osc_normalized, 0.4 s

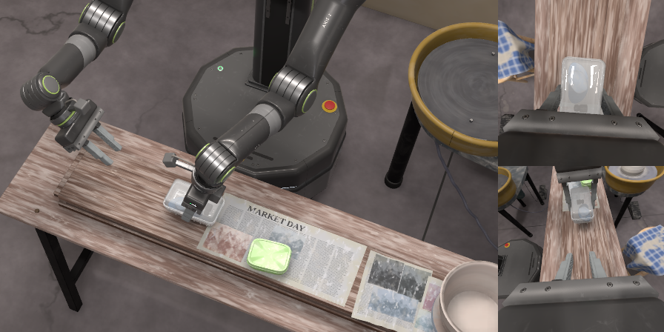R 619 -143 175, 0 71 -71, 100 0 0, 31. L 631 63 114, 1 -26 -97, -100 0 -1, 67. Camera 1411 480 1679, -50 -18 -85, -39 92 3

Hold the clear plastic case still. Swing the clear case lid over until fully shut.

[0.000, 0.002, 0.000, 0.000, 0.000, 0.000, 0.44, 0.054, 0.558, 0.112, 0.001, -0.003, -0.013, -0.04]
